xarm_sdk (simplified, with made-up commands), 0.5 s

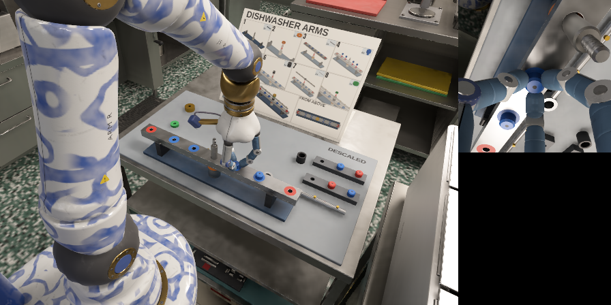R 400 -36 95, 0 -1 -100, 100 0 0, 13, tips 0 -15 146, 13 8 147, -12 7 146. Base. Camera -49 -270 598, 64 36 -68, 51 -86 3
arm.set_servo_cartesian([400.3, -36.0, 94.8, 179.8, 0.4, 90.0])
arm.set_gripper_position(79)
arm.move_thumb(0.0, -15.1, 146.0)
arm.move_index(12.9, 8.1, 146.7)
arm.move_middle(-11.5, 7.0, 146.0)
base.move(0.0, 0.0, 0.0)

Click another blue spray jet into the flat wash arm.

arm.set_servo_cartesian([400.4, -35.8, 78.1, 179.8, 0.4, 90.0])
arm.set_gripper_position(242)
arm.move_thumb(0.0, 20.4, 119.5)
arm.move_index(-29.1, -16.7, 103.3)
arm.move_middle(28.7, -16.5, 103.8)
